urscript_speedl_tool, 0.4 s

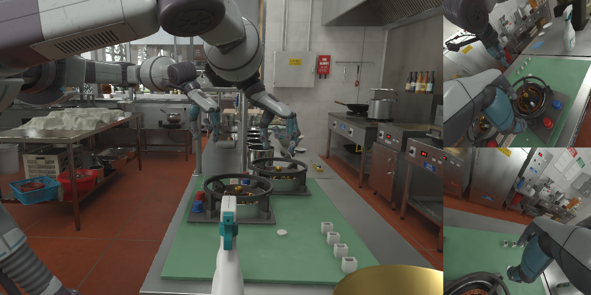R 178 204 933, 2 100 -1, 84 -2 -54, 39, tips 21 17 153, 21 99 154, 8 54 93. L -55 206 1087, 1 100 -2, -85 2 53, 38, tips 21 -18 153, 21 -98 155, 9 -54 93. Camera 466, 0 22 97, 100 -1 0

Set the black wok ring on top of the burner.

halt
